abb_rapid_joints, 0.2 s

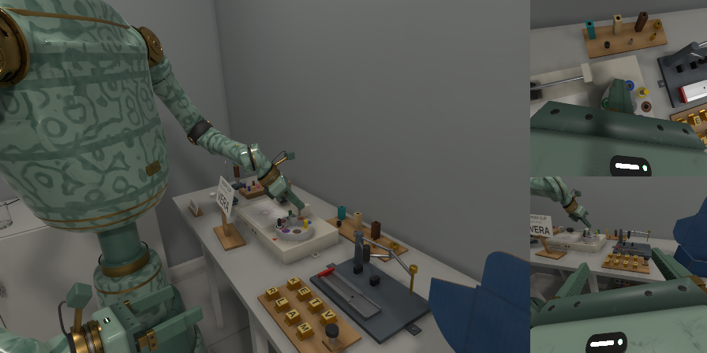R joints -28 25 6 91 147 -67 66, 298 -256 175, 65 76 -8, 75 -61 25, 110. L joints 15 29 -45 97 17 -79 -93, 463 223 124, 62 15 -77, 23 -97 -1, 0. Torso joints 517. Base. Camera 543 -630 543, -19 92 -35, 98 18 -8
T_ROB_R: MoveAbsJ [-27.7,24.7,6.4,91.2,147.3,-66.8,66.3], vmax, fine, tool0;
T_ROB_R: g_MoveTo 110.0;
T_ROB_L: MoveAbsJ [14.7,28.8,-45.0,97.3,16.6,-78.8,-93.1], vmax, fine, tool0;
T_ROB_L: g_MoveTo 0.0;
Set_torso [516.8];
Set_base [0.0,0.0,0.0];

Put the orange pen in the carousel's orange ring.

T_ROB_L: MoveAbsJ [14.4,29.1,-44.3,98.2,17.3,-80.0,-92.7], vmax, fine, tool0;
T_ROB_L: g_MoveTo 0.3;
Set_base [-0.1,0.1,0.0];
